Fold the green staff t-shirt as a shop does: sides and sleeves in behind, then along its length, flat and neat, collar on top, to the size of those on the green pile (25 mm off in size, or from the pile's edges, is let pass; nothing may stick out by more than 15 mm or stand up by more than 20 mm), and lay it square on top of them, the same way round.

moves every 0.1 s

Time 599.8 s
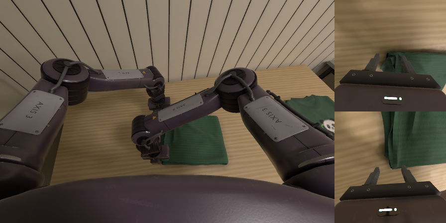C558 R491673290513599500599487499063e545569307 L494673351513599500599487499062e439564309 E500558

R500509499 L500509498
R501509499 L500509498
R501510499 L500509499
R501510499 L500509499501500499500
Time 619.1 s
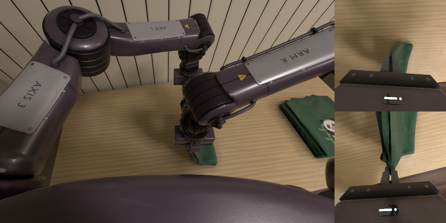C558 R520624289504600500600496499005e583526301 L521626351503600500600497498006e461538307 E500558

R499496499e502496499 L498496499e502498500
R499489499e502489499 L498489499e502492500
R499481498e502483499 L498481498e502485500
R499475498e503479498 L499475498e502480499
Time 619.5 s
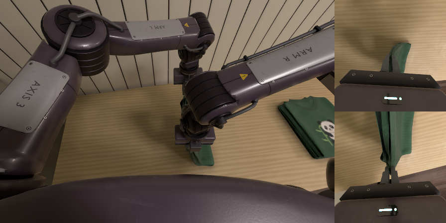C558 R520623289504600500600496499005e583526301 L521625351503600500600497498006e461538307 E500558

R499477498e503480499 L499476498e503481499
R499479498e502481499 L499479498e503482500
R499482499e501483500 L499482498e503484500
R498482499e501483500 L498482499e503484500
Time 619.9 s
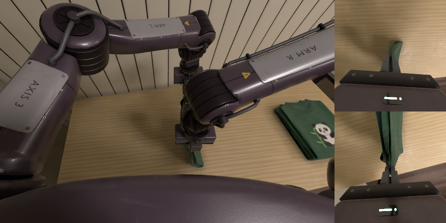C558 R521622289504600500600496499005e584525301 L521624351503600500600497498006e461538307 E500558

R498482499e501483500 L498482499e503484500
R498481499e502483500 L498481498e503484500
R499482498e502484500 L499482498e503484500
R499482498e502483500 L499482498e503484500
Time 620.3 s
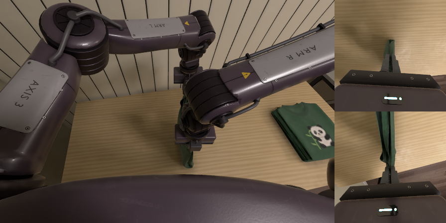C558 R520622289504600500600496499005e584525301 L521624351503600500600497498006e461538307 E500558

R499485498e501484501 L499484498e503485500
R499492499e500490502 L498491498e503491500
Re501497502
hold
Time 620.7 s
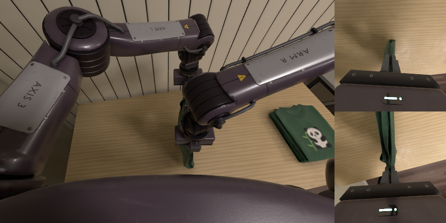C558 R520625289504600500600496499005e583526301 L521627351503600500600497498006e461538308 E500558

hold
hold
L499498498
hold
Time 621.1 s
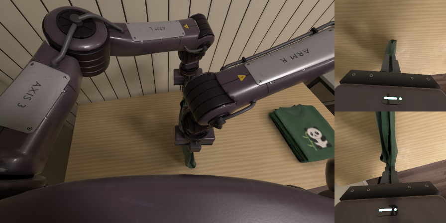C558 R520625289504600500600496499005e583526301 L521626351503600500600497498006e461538307 E500558

hold
hold
hold
hold
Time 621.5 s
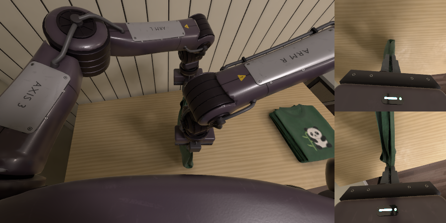C558 R520624289504600500600496499005e583526301 L521626351503600500600497498006e461538307 E500558

hold
hold
hold
hold
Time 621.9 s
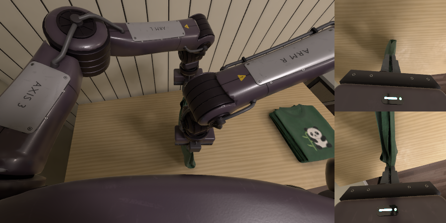C558 R520624289504600500600496499005e583526301 L521626351503600500600497498006e461538307 E500558

hold
hold
hold
hold
